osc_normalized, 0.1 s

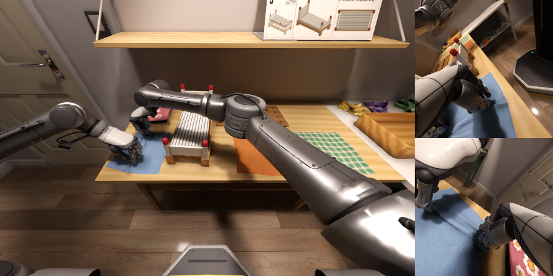R 626 302 822, 1 1 -100, 2 100 1, 0, tips 18 48 132, 27 57 136, 6 50 133, -11 55 131. L 466 304 821, 0 0 -100, 2 100 0, 0, tips 17 -41 134, 25 -57 137, 6 -55 136, -12 -55 132. Base. Head 0 45. Camera 136 4 1277, 70 0 -71, 0 -100 0

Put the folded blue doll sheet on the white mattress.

[0.000, 0.000, 0.000, 0.000, 0.000, 0.000, 1.00, 0.000, 0.000, 0.000, 0.000, 0.000, 0.000, 0.000, 0.000, 0.000, 0.000, 0.000, 0.000, 0.000, 0.000, 0.000, -0.001, 0.001, -0.007, 0.87, 0.000, 0.000, 0.000, 0.000, 0.008, -0.001, 0.000, 0.000, 0.000, 0.000, 0.006, 0.000, 0.000, 0.000, 0.000, 0.000, 0.000]
